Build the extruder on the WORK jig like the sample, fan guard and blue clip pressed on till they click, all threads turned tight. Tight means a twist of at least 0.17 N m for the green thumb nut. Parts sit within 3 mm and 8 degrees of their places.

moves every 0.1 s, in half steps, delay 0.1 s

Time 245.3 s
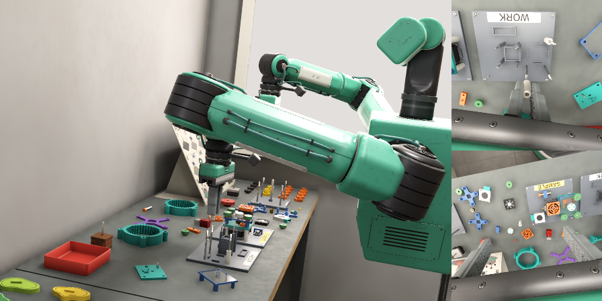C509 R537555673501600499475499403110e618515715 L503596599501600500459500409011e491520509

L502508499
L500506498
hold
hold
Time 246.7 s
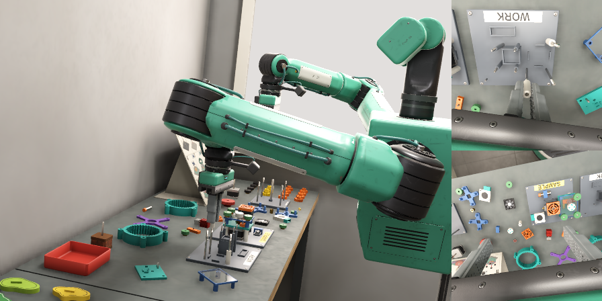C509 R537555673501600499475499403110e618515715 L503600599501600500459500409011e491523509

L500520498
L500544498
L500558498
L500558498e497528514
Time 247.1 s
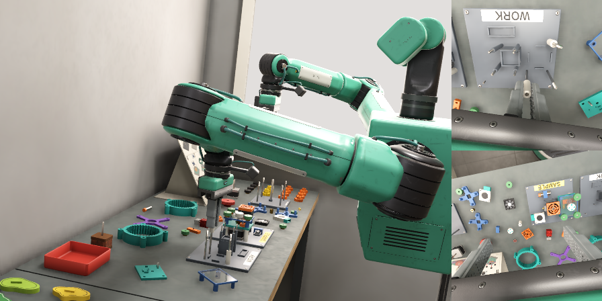C509 R537555673501600499475499403110e618515715 L503605599501600500459500409011e490526510

L503556497
L503546497
L502526499
L500508498
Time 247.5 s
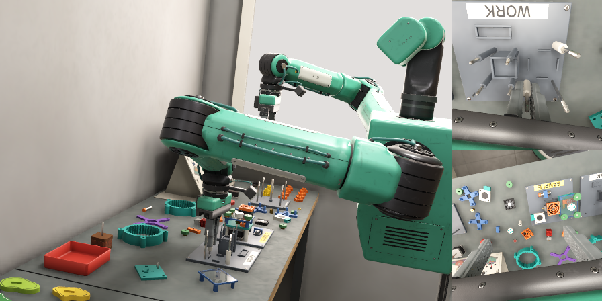C509 R537555673501600499475499403110e618515715 L503617599501600500460500409011e490532512

hold
hold
R495476503500502500460 L502498499500502500505
R485462513500504500460 L502494499
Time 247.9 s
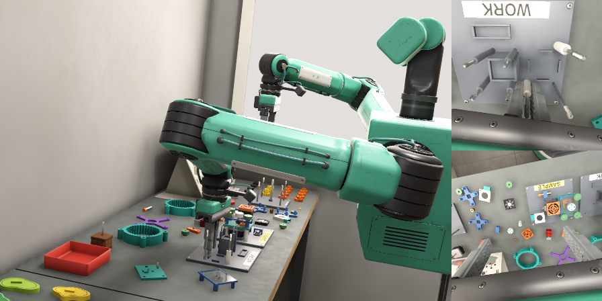C509 R537555673501600499475499403110e618515715 L503618599501600500459500409011e489533512

R464490533500508500460 L500470498500500500500
R448536547500510500460 L500444498
R450570546502510500464e475508502 L500418498e508456492
R464586533502508500500 L499402496500498500540e509446488
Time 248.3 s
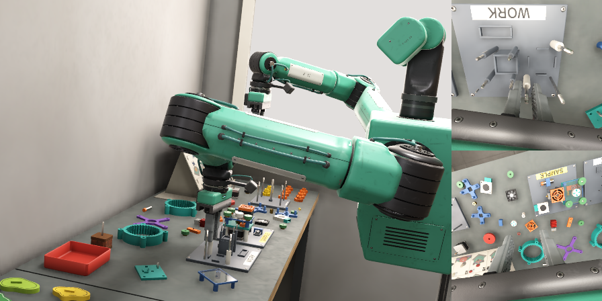C509 R528556681501600499469499405030e614514715 L503610599501600500459500409016e490530511

R479590518e484536509 L488398483500492500540e508446473
R487592511500504500500 L473404467500486500540
R490588508 L453424448500474500534
R491584504 L435444427500464500500
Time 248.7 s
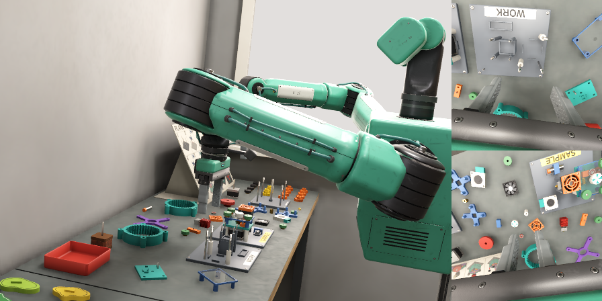C509 R524576686502600499465500406025e611520716 L499590594501600500466500406087e492518505

R494582501e490538508 L424466412500458500500e507486417
R498580501e490536506 L417482407500456502500e508492420
R500578502500502502500e491526504 L415492406500454502500e510502422
R498574501e487518501 L414498404500452500500e510508429
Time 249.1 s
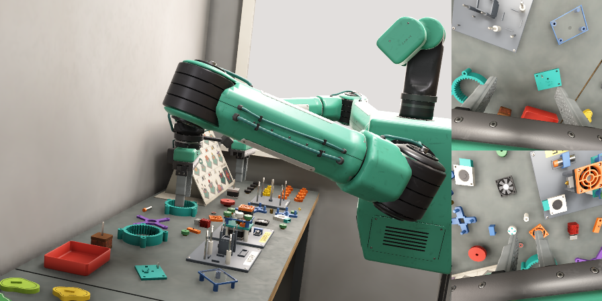C509 R523594687502600499465500406025e609527718 L482584576500600500497500400090e493515487

R500572500e484516500 L415504406500454500500e511510435
R500564498e482520500 L424514412498458500500
R500546498e487522501 L444532433498468501500
R502528499e493522503 L461546454500478502500
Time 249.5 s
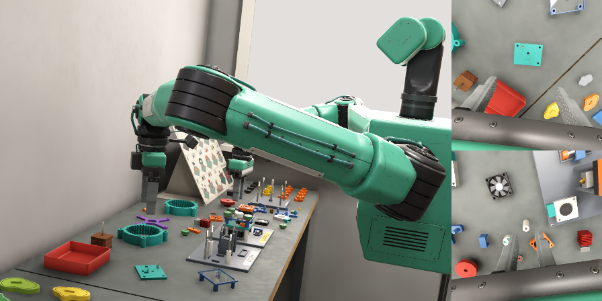C509 R522609687501600499465500406025e607531718 L465586558501600500529500404090e496517472

R502512499 L482540479
L496528491
L502514499
hold
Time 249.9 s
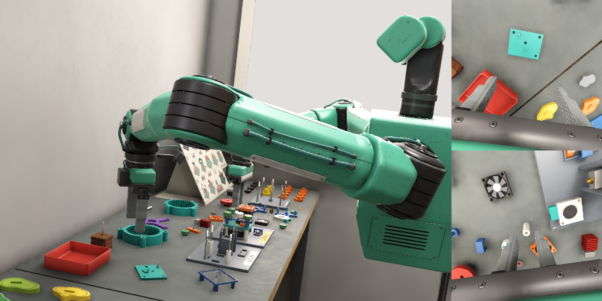C509 R522612687501600499464500407025e606534718 L461594554500600500535500407090e495521469

L502498499500500500500
hold
L500498498
hold
R501496496
R501494496
hold
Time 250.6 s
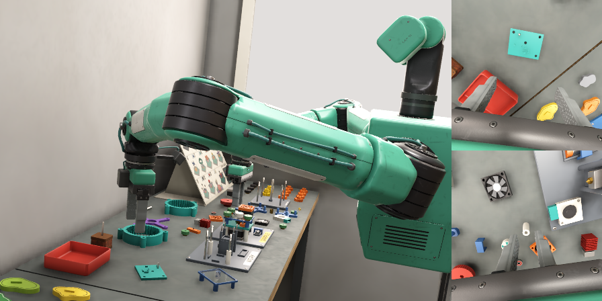C509 R522612687501600499464500407025e606534718 L461594554500600500536500407090e495521469

hold
hold
R502512499
R502524500
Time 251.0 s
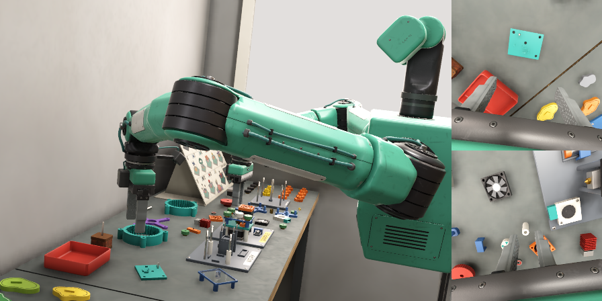C509 R522612687501600499464500407025e606534718 L461594554500600500535500407090e495521469

R502532500
R502534499
R502532499
R502526499
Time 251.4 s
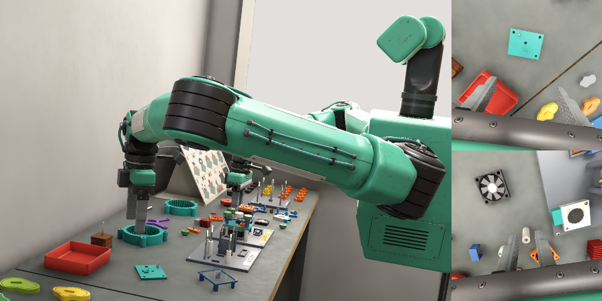C509 R522619687501600500465500407025e605536718 L461594554500600500535500407090e495521469

R502514499
hold
hold
R500498498500500500484
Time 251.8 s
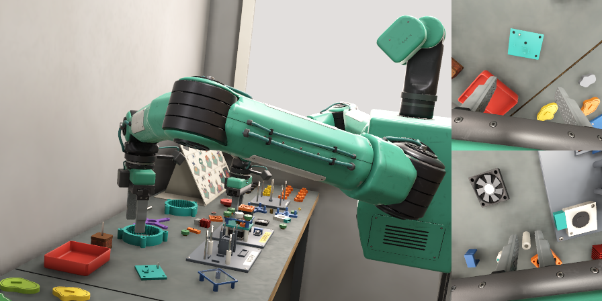C509 R523622687501600499464500407025e604537718 L461594554500600500535500407090e495521469

hold
hold
hold
R502498499
R502498499500500500497
R502498499500500500507
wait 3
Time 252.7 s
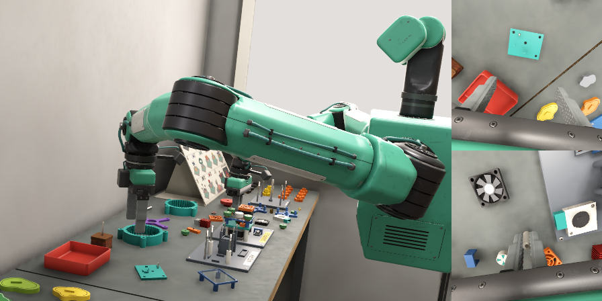C509 R523622687501600499465500407011e604537718 L461594554500600500535500407090e495521469

hold
R500472498
R502454499
R503472497
R503504497e492496498
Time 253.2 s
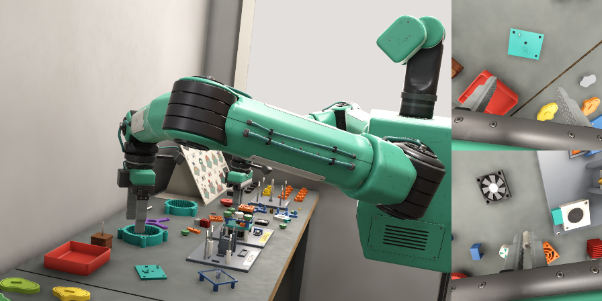C509 R523617688501600499464500407011e606536718 L461594554500600500535500407090e495521469

R500522498e482496496
R500520498e484498496
R500510498e488500497
Re492502498
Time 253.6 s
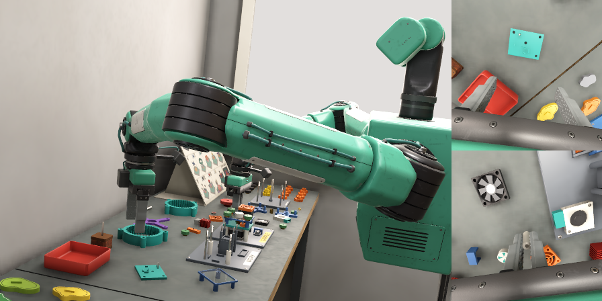C509 R523621687501600499464500407011e604535718 L461594554501600500535500407090e495521469

R502498499
hold
hold
R500504498
R500508498
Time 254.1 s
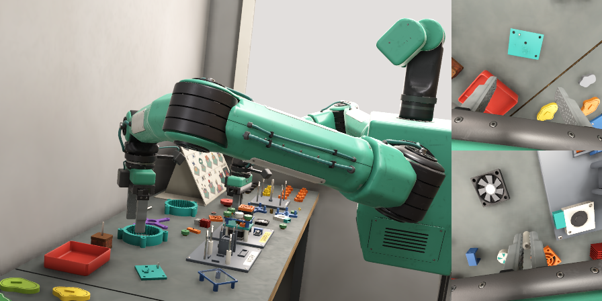C509 R523621687501600499465500407011e604535718 L461594554500600500535500407090e495522469

hold
hold
R502500499500500500510 L497480495
R502496499500500500507 L488462489
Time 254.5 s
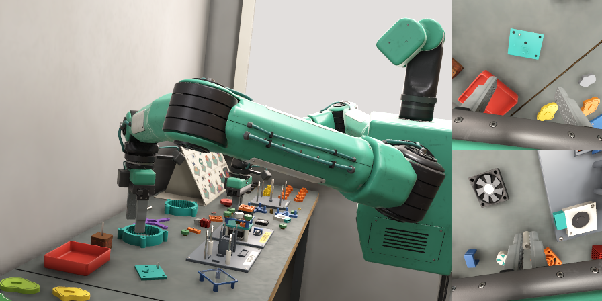C509 R523622687501600499465500407011e604536718 L461594554500600500535500407090e495522469

R503480497 L463462475
R501456496 L441478462500498500500e501498496
R500434498 L447508465e496510501
R500424498502500500508 L469532476e493518503
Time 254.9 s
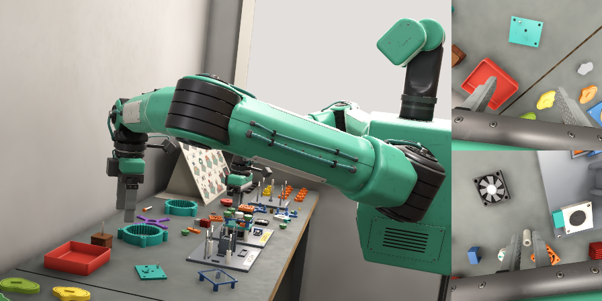C509 R523618687501600499464500407018e605535718 L453587550501600500536500407090e496520468

L488536489
R500494498 L499522496
R500516498
R500516498
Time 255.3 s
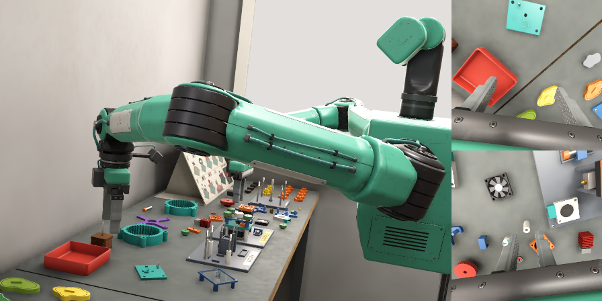C509 R522609687501600500464500407026e607532718 L449594547501600500536500407090e495523467

R502510499 L500498498
hold
hold
hold
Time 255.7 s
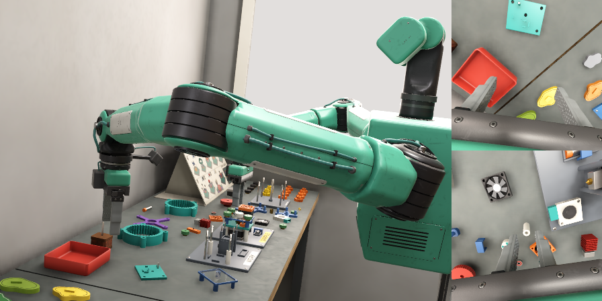C509 R522612687501600500464500407026e606533718 L449594547500600500536500407090e495523467

R500518498
R500536500
R502544500
R502538499
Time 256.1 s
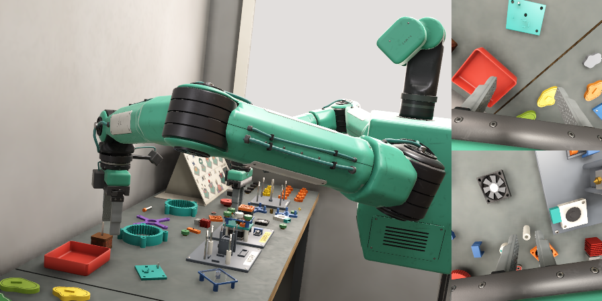C509 R522617687501600500464500407026e605534718 L449594547500600500536500407090e495523467

R502522499
R500506498 L502498499
hold
R500498498500498500483
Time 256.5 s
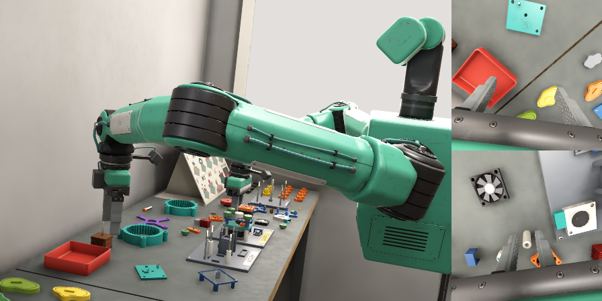C509 R522622687501600500464500407026e604536718 L449594547500600500536500407090e495523467

hold
hold
hold
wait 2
R503470497
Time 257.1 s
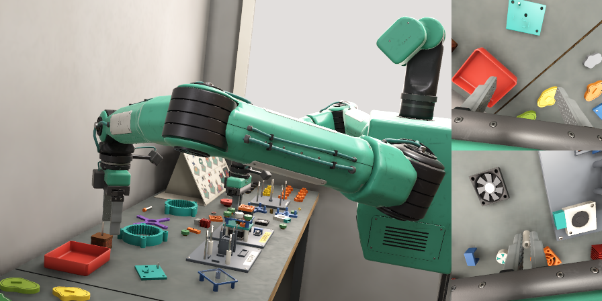C509 R522622687501600500465500406011e604536718 L449594547500600500536500407090e495523467

R503442495
R501418486
R497408470500502500500
R492410447e479468493
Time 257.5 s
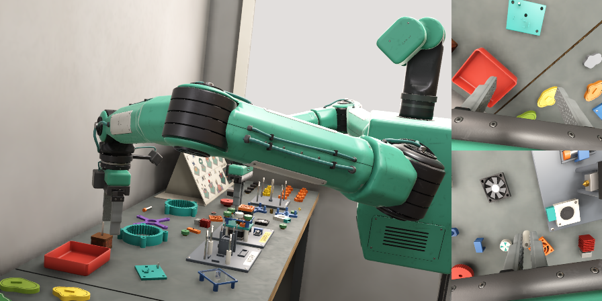C509 R522609686501600500465500406011e606534718 L449594547500600500536500407090e495523467

R487422425e456458486
R482440408500502500500
R482454393
R481470387500502500500
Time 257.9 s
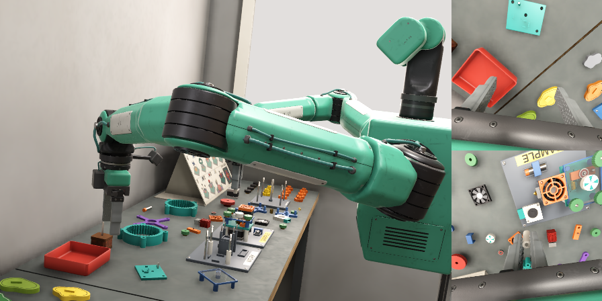C509 R518594669501600500464500407011e599526716 L449594547500600500536500407090e495523467

R478480382500502500500e407462460
R477488378500502500500e402462453
R478492374500502500500e398468443
R478496376500502500500e400476438
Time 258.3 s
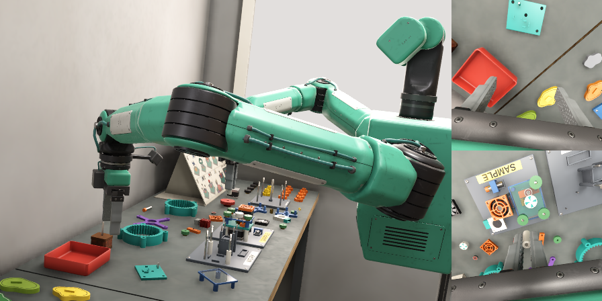C509 R513590644501600500462501407011e581518708 L449594547500600500536500407090e495523467

R478498376e401478430
R478498376498502500500e403482422
R478498376498504501500e408486417
R477502378e414490412
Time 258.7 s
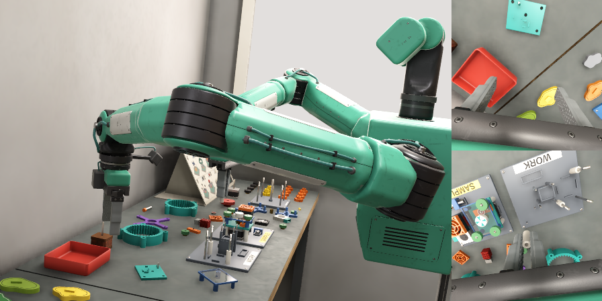C509 R507590617501600500461501408011e559513693 L449594547500600500536500407090e495523467

R478506382500502500500
R482514401500502500500
R487522423
R492526453
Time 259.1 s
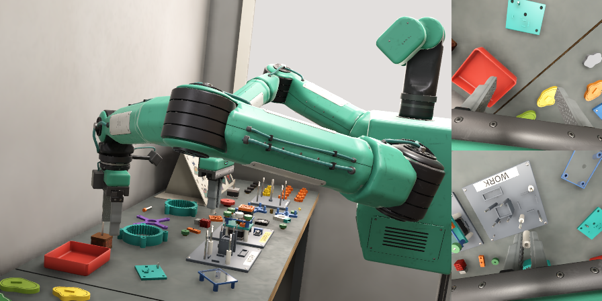C509 R502592594501600501459501409011e542512675 L449594546500600500536500407090e495523467

R497526477
R502522492
R502516499
R501508502
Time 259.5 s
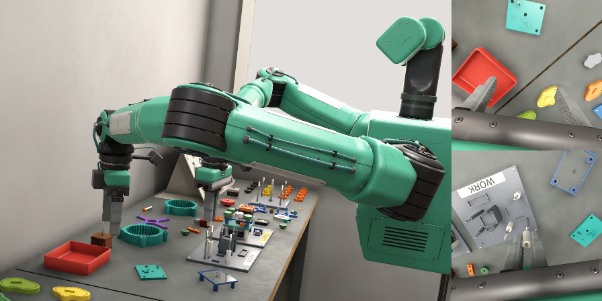C509 R501598589501600501459501409011e537515669 L449594546500600500536500407090e495523467

R501504502
R502502500
hold
hold
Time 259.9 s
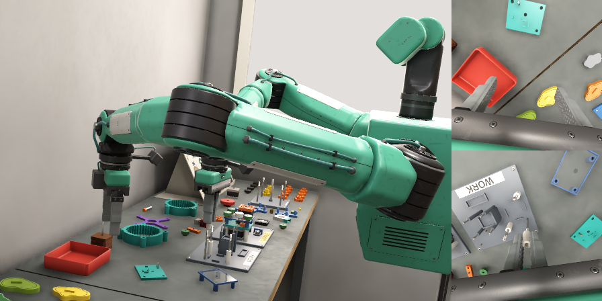C509 R501599589501600500459501409011e537516669 L449594546500600500536500407090e495523467

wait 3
R503498505
Re502496500
R503500503
hold
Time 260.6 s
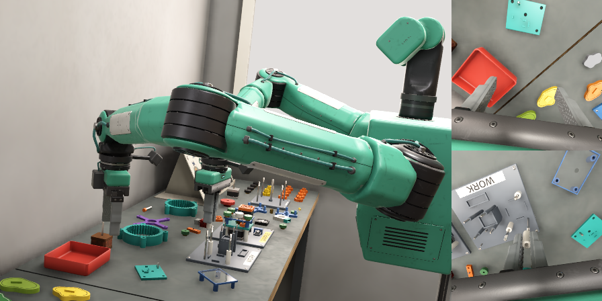C509 R501599589501600500459501409011e537515669 L449594546500600500536500407090e495523467

hold
R500500498
R500502498
R500502498
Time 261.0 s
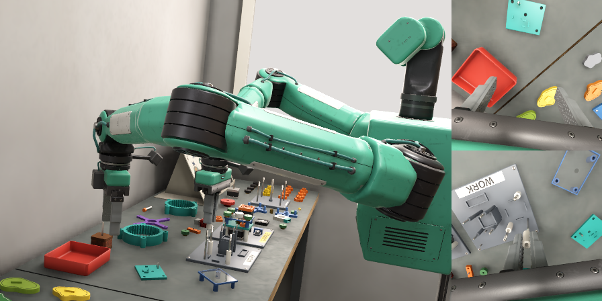C509 R501599589501600500459501409011e537515669 L449594546500600500536500407090e495523467

hold
hold
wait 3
R500502502
R500506502
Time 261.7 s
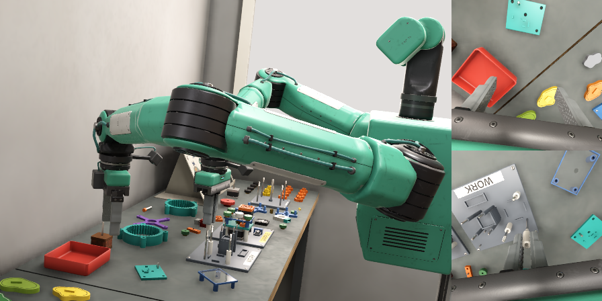C509 R501600589501600500459501409011e537515669 L449594546500600500536500407090e495523467

R502508500
R502506500
hold
hold
